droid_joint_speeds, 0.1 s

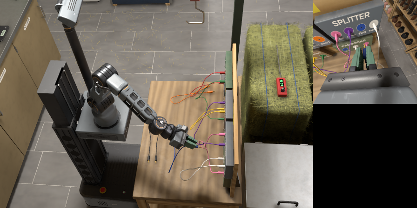R joints 34 17 101 -100 -21 -96, 588 -273 316, 86 -15 -50, -13 -99 7, 12. Torso joints 524. Base. Camera 699 -1162 1812, -17 59 -79, 98 14 -10

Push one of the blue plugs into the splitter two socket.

[0.08, 0.73, -0.77, -0.35, -0.63, 0.21, 1.00, 0.000, 0.000, 0.000, 0.00]
